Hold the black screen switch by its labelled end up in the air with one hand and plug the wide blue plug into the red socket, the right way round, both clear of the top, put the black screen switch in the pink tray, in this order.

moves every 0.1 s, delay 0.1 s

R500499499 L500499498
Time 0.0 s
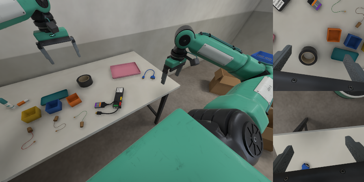C546 R549586355500600500420500440110e632561327 L412560360501600500420500440110e395516269

R500501499 L500501498
R500506498e499506501 L500506498e502509502
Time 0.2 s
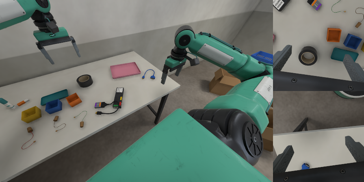C546 R549586355500600500420500440110e632561327 L412560360500600500420500440110e395516269

R500513498e499514501 L500514498e502517502
R499520499e499520501 L499520499e502523502
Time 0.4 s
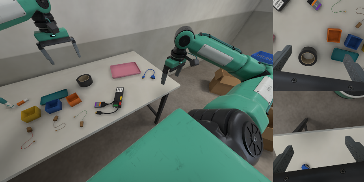C546 R549586355500600500420500440110e632560327 L412560360500600500420500440110e395515269

R499524499e500522500 L499525499e500525502
R500524499e500521499 L500525498e500524502
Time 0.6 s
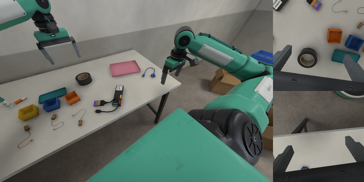C546 R549587355500600500420500440110e632560327 L412560361500600500420500440110e395516269

R500521498e500520500 L500521498e501522502
R500518498e500519501 L500517498e502520502
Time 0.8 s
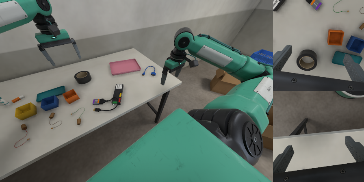C546 R549588355500600500420500440110e633560327 L412562360500600499420500440110e394516269

R500516498e499518501 L500516498e503520502
R500519499e499519501 L500519498e502522502
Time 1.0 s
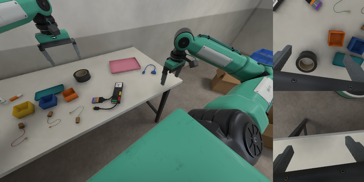C546 R549588355500600500420500440110e633561327 L412562360500600500420500440110e394516269

R500519499e499520501 L500519498e502522502
R500519499e499520501 L500520499e502522502
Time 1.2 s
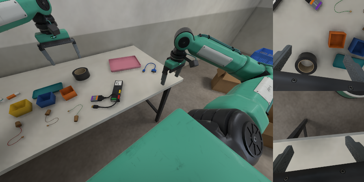C546 R549588355500600500420500440110e633560327 L412561360500600500420500440110e394516269

R500519498e499519501 L500518499e502521502
R500518498e499518501 L500517498e502520502
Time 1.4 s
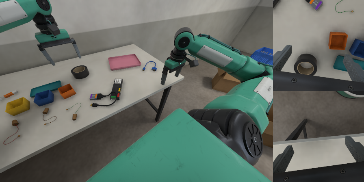C546 R549588355500600500420500440110e633560327 L412561361500600500420500440110e394516269

R499516499e499517501 L500516498e502520502
R499513499e499516502 L499514498e503519502
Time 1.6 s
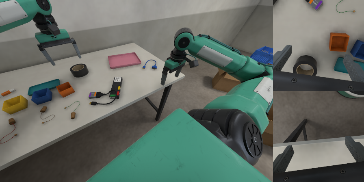C546 R549588355500600500420500440110e633561327 L412561360500600500420500440110e394516269

R500507499e499512503 L499509499e504514502
hold
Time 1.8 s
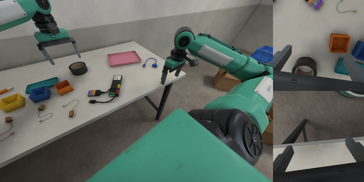C546 R549586355500600500420500440110e632560327 L412560360501600499420500440110e395516269

hold
L500499498
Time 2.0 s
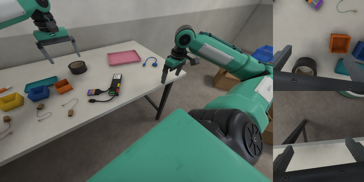C546 R549585355500600500420500440110e632561327 L412559361501600500420500440110e395516269

hold
hold
R499500501500498500460 L500499498500514500474
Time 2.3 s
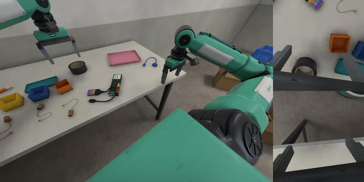C546 R549586355500600500420500440110e632561327 L412560361500600500420500440110e395516269

R499500503500496500460 L500499498500529500500
R499499507499492500471 L500500499500542500500e500507502
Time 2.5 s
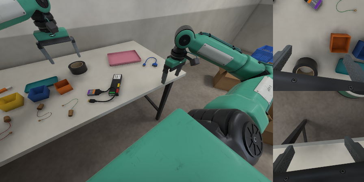C546 R549586355500600500421500439095e632561328 L412560360500600499416500446100e395517269

R498499512498488501500 L500499499500551500500
R497499516497485502500 L500499498500554500500e500506503
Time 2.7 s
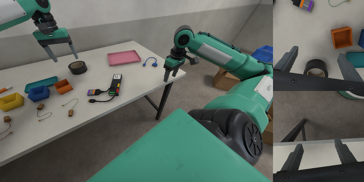C546 R549586357500600499424499435066e632560328 L412560361500600500404500473084e394518270

R497499518497483502500 L500500498500555500500
R497498519498481502500 L499499499500555500500e501506503
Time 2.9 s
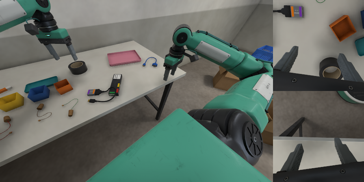C546 R548586360499600496432497427066e631559330 L412559360500600499401500513084e394519270

R497498518498481502500 L499499499500555500500
R498499518498482502500 L500499498500555500500e501505503
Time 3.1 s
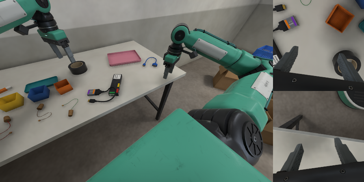C546 R547586365498600494443494418066e630557331 L412560361500600499414501552084e394520270

R497499519498482502500 L500500498500555500500
R497499519498482503500 L500499498500549500500
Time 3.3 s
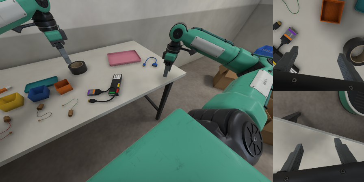C546 R547586369498600492455492411066e628556333 L412559360500600499442501582084e393521271

R497498519498481503500 L500499499500541500500e502504503
R497499519498482503500 L502500499501526500500
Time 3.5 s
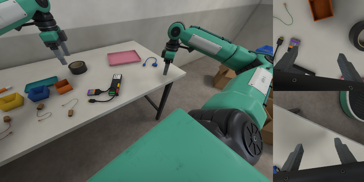C546 R546585373497599489467489406066e626554335 L412560360500600499476501597084e393523271

R497498519498482503500e490486509 L506501499501514500500
R497498518498482504500e491485508 L511504500501510500500
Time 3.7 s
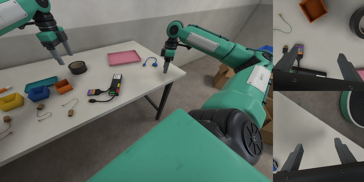C546 R545585377496599487481486403066e625552337 L413560361500600500497500600084e393523271

R497498519499481504500 L517506502501513500500
R498499519499482504500 L521509502501517500500
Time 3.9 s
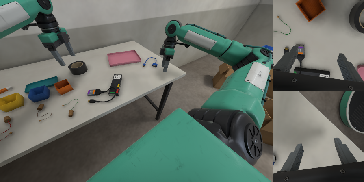C546 R545586382495599484495484401066e623549339 L415561361500600500505500600084e393523271

R497499519498482504500 L523510503502519500500
R497498519498482504500e487483510 L525510503502520500500
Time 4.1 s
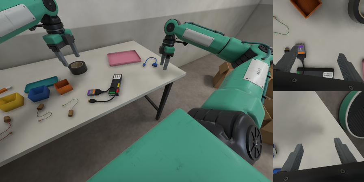C546 R544586386495598482509483402066e621547341 L419563362500600501517499599084e394525272

R497498518499482504500 L524509503502519501500
R497497518499482505500 L525509502502519501500e510503508
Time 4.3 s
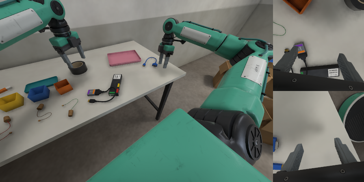C546 R543586390494598479523481404066e618543343 L424565363501600502531497595084e395526274

R497499518499482505500 L525510502502520501500
R497499519499482506500e483483511 L525510503502520501500
